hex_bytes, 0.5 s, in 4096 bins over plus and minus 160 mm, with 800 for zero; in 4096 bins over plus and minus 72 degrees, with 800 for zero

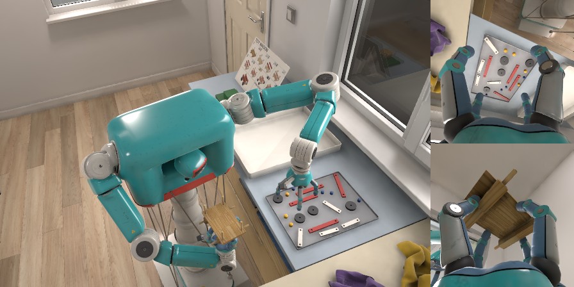R -32 900 591, 0 -100 1, 48 -1 -88, 93, tips 0 -53 123, 39 0 123, 0 53 123, -41 0 124. L 230 956 751, 1 100 0, -100 1 6, 117, tips 0 65 124, 64 0 123, 0 -65 124, -65 0 124. Base. Camera 1203, -4 68 73, 100 6 0

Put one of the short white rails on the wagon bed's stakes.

80080080080080080060C80080080080080080080080080080080080062D4FB9B47FE7F94965198007938057268008058008C78058CB800804800800800
